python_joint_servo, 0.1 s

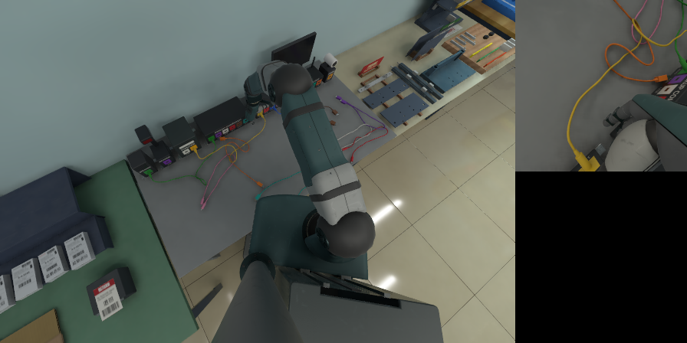R joints -29 68 71 34 -112, 621 266 77, 56 -33 -76, -55 55 -64, 69, tips 17 -10 124, 15 103 125, 7 43 74. Torso joints 778. Base. Head 9 69. Camera -5 181 903, 36 5 -93, 15 -99 0
arm.servo_j([-0.501, 1.190, 1.234, 0.585, -1.954])
arm.gripper.move(0.069)
arm.move_thumb(0.017, -0.010, 0.124)
arm.move_index(0.015, 0.103, 0.125)
arm.move_middle(0.007, 0.043, 0.074)
torso.move(0.778)
base.move(0.000, 0.000, 0.000)
head.move(0.149, 1.200)

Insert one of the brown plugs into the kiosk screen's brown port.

arm.gripper.move(0.072)
arm.move_thumb(0.015, -0.013, 0.123)
arm.move_index(0.016, 0.106, 0.124)
